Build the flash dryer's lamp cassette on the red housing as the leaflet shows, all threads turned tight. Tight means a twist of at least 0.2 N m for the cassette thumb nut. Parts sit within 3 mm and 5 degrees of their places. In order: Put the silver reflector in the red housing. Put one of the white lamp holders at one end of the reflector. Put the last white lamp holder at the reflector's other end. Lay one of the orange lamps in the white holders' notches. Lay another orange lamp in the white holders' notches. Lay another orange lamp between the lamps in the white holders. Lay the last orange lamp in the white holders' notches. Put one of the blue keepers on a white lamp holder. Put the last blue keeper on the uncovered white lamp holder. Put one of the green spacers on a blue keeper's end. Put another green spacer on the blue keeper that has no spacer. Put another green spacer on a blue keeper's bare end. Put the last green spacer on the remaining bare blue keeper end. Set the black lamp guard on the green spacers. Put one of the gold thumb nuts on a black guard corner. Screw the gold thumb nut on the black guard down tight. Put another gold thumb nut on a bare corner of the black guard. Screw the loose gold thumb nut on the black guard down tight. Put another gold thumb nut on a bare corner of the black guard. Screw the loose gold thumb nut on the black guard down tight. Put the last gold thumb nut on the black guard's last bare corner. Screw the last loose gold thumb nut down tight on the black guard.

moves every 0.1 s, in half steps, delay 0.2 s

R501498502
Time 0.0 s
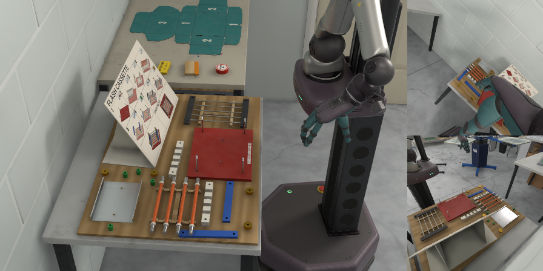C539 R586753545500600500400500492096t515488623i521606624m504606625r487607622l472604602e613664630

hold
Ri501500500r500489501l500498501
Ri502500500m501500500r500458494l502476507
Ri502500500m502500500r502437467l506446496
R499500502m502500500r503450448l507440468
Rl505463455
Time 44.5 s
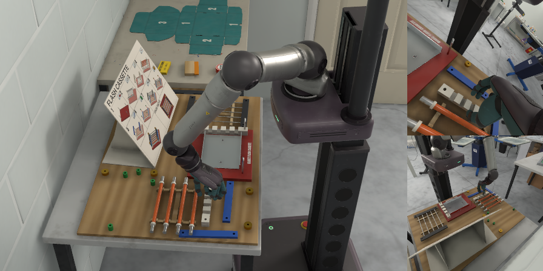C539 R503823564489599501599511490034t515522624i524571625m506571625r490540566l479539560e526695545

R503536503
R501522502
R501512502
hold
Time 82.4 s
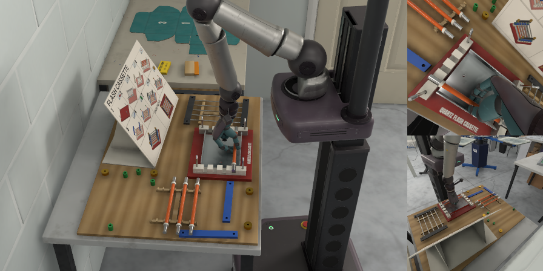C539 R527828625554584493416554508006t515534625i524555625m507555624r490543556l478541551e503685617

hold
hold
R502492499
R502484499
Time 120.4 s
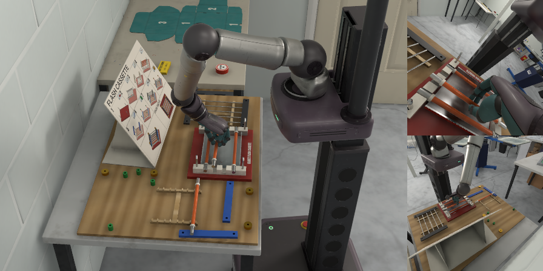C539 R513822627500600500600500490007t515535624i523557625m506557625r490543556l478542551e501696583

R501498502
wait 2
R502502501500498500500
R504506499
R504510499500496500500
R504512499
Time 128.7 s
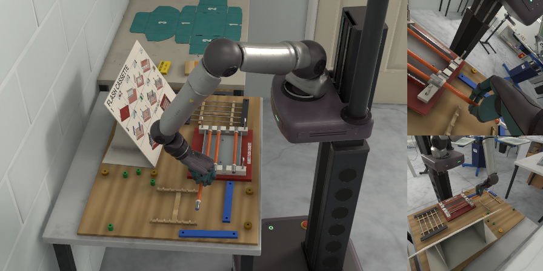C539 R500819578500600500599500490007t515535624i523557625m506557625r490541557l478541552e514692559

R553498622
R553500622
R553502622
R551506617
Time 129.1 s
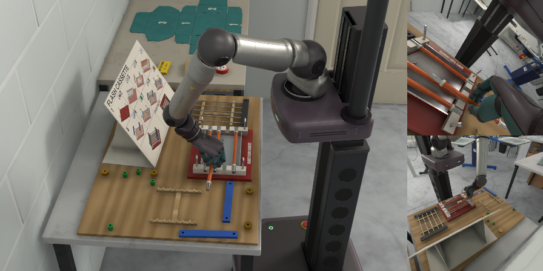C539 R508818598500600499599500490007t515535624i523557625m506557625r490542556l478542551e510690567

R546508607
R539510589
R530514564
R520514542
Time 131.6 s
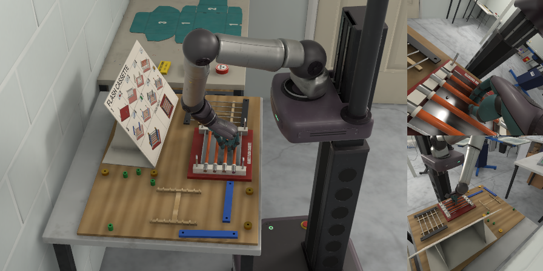C539 R521826626501600502600500492007t515535624i523557626m506557626r490543556l478542551e500698581

R502504501
R502500501
hold
hold
hold
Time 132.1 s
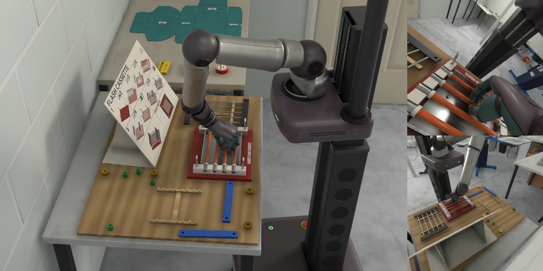C539 R521827626501600502600499492007t515535624i523557625m506556625r490543556l478542551e500699581

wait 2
Rt500510497i499495498m500497498
Rt500504499i500498499m500499499
Rt500499500i500501500m500501500
Rt500498500i500503500m500503500
hold
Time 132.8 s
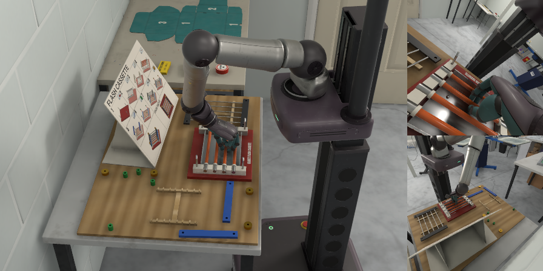C539 R521827626501600502600499492008t515534624i523557625m506556625r490543556l478542551e500699581

hold
R501498502m500503501
R502484501
R499468498m500504501
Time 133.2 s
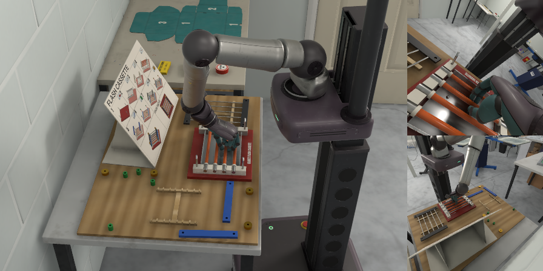C539 R521827626501600502600499492012t515532624i523560625m506557624r490543556l478542551e500699581

R488450480t500501500i500501500m500503501r500499502l500500501
R474442459499502502500m500502500r500497503l501498503
R456452431r500497504l501497504
R443472408498502501500r500499506l501499505
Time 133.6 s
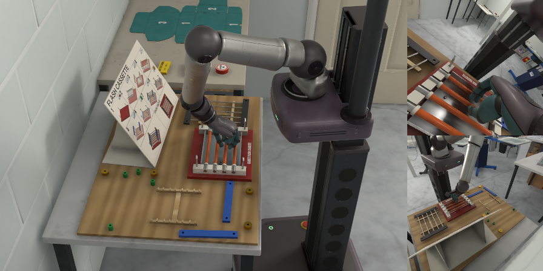C539 R520821624500600502600500492013t515533624i523560625m506561626r490542557l478541552e502695579

R442490389m500499500r500500505l500500503
R450500379500502500500r500500504l500500503
R473504373498504501500
R497504370r500500502
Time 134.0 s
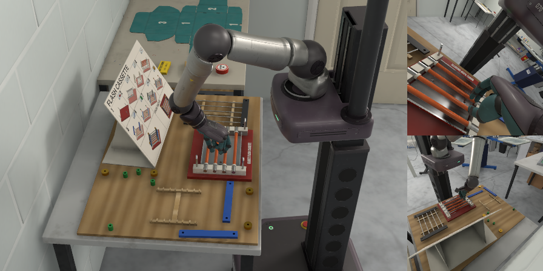C539 R511816609500600501600500491013t515533624i523561625m506561625r490540564l478540557e508690571

R525504373l501500501
R543506378498502501500
R553508386
R556512395498504501500
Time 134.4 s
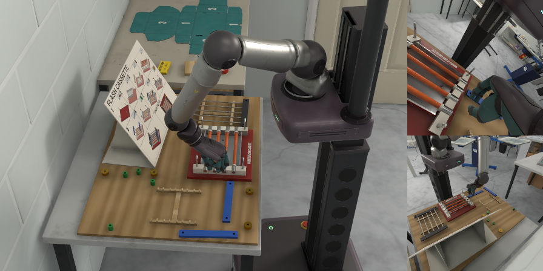C539 R510817587500600501599500490013t515533624i523561625m506561625r490540566l479539559e514689561

R546516419
R534518445
R521514469
R509508487
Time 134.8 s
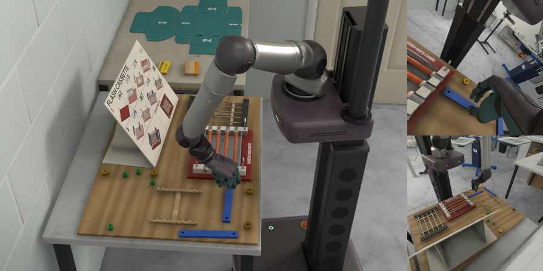C539 R518820570500600501599500488013t515533624i523561625m506561625r490540566l479539559e522688553

hold
hold
hold
R502506501t500489500i500511500m500511500
R502512501
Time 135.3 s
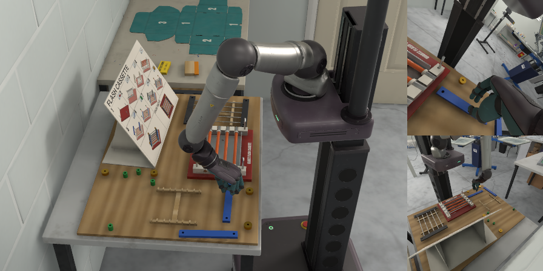C539 R520821567500600500599500488013t515533624i523561625m506561625r490540566l479539559e523689551

R502516501
R502518501
R502518501498500501500
R502518501
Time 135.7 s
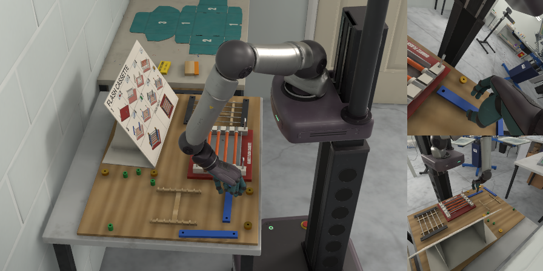C539 R520823567500600500599500488034t515523624i523571625m506571625r490540566l479539559e522690551

R502518501
R502520501
R501522502
R501522502
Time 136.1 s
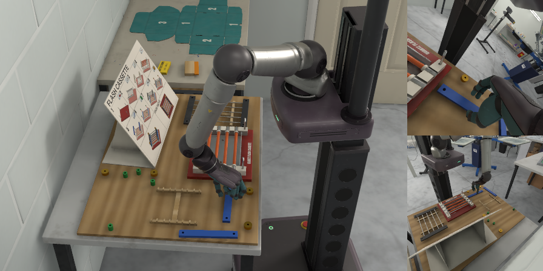C539 R520827567500600500599500488035t515522624i523571625m506571625r490540566l479539559e520693551

R501526502e485522504
R502526501
R502520501
hold
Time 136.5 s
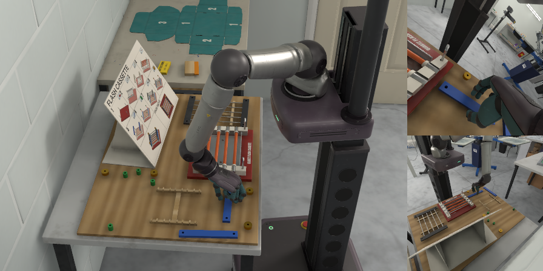C539 R520831567500600499599500488035t515522624i523571625m506571625r490540566l479539559e519697551

hold
hold
Rt500506500i500496500m500495500
hold
Ri500495500m500495500
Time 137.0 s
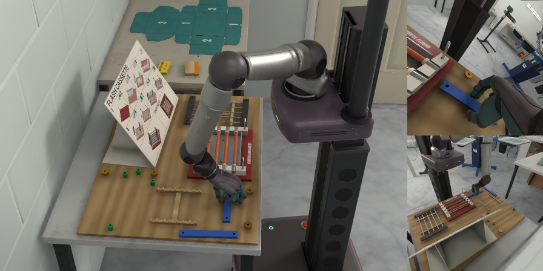C539 R520832567500600500599500488035t515522624i523571625m506571625r490540566l479539559e517698551

Rt500506500i500495500m500495500
Rt500506500i500495500m500495500
R502502501t500507500i500494500m500495500
Rt500509499i500495500m500500499
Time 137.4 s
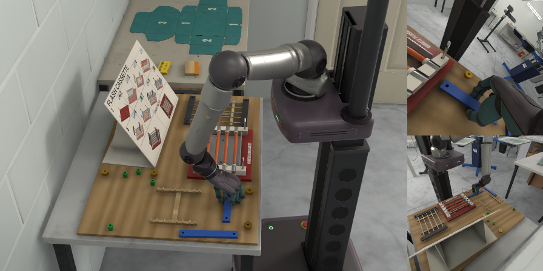C539 R520832567499600500599501488028t515524625i523567626m506565626r490540566l479539559e518698551

Rt500509499i500495500
Rt500506499i500498500m500499500
Rt501514496i499496498m500494499r500500499
Rt502522493i499492497m500490497r500500497l500500498
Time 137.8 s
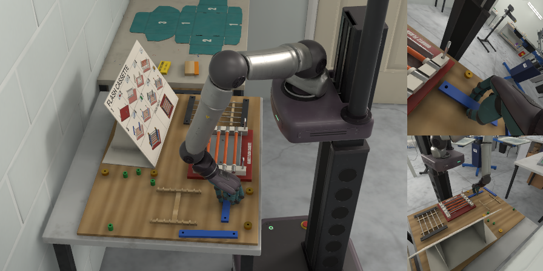C539 R520832567499600500599501488023t515525626i524562626m506564625r490540566l479539559e518698551

Rt503528491i498489496m499489496
Rm499490496r500500497l501500497
Rt502527491r500500497
R504492501l501501498
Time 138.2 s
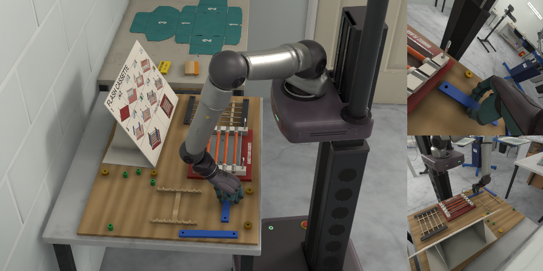C539 R520832567499600500599501488019t515527625i523561625m506561625r490540563l479539557e518698551

R504474501r500500497l500500498
R502456501499506498500
R501442504499518498500i499488496m500490495r500501497l500500498
R502438506500530500500
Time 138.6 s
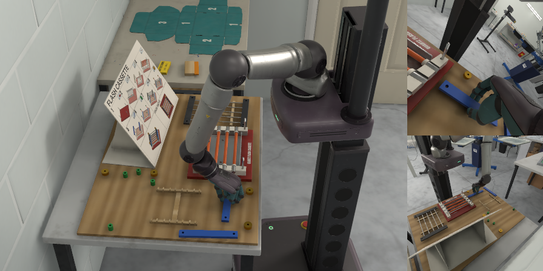C539 R520830567499600499599500488019t515528625i523561625m506561625r490540560l479539554e518697551

R502440506500540500500
R500444508500544500500t502525492i498489496m499489495r500501498l500501498
R499448511500546500500
R500452515500548500500
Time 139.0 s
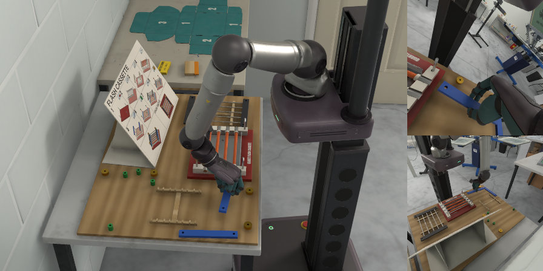C539 R520821567500600500596500471019t515528625i524561625m507562625r490541558l479540553e520688555

R500456516500548500500t503525492r499501499l500501499
R499460519499548498500
R496462524499548498500
R496466530500548500500
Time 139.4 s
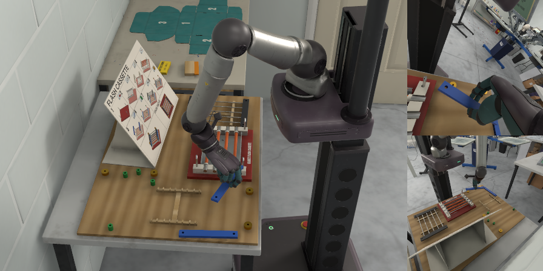C539 R520813569500600500584500446019t515528625i524561625m507562625r490542556l478541551e520680561

R496468537500548500500
R495474541500548500500
R494478545500546500500
R492486552500546500500
